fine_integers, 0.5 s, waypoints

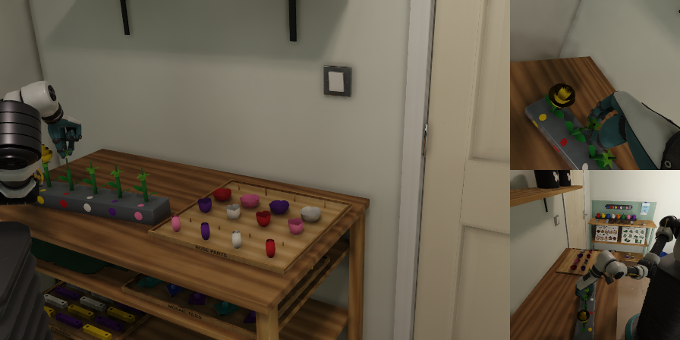R 658 -140 174, 0 0 -100, 96 -29 1, 9, tips 15 33 124, 24 57 126, 6 57 125, -10 41 60, -21 41 54. Base. Camera -957 -462 693, 92 -14 -37, -17 -98 -5
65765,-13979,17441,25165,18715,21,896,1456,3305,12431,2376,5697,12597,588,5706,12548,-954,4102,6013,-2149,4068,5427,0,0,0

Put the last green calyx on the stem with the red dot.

65783,-13989,16012,25163,18712,18,0,1584,3997,12306,2288,5291,12474,582,5437,12469,-958,4115,6007,-2103,3993,5496,13,-4,0
